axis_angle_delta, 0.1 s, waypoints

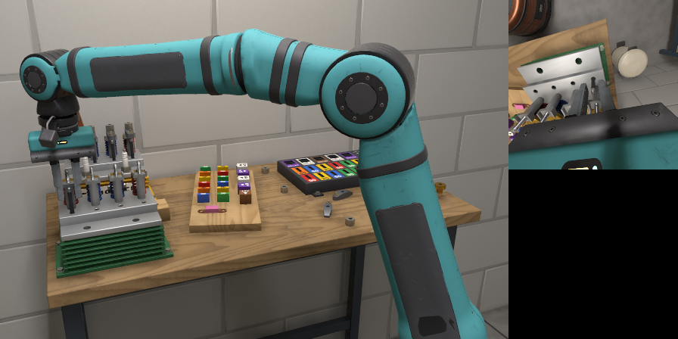R 626 479 148, 0 0 -100, 15 99 0, 20. Base. Camera -335 613 531, 82 -46 -35, -49 -87 0

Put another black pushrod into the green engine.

position: 0.0 0.0 0.1
base: 0.0 0.0 0.0
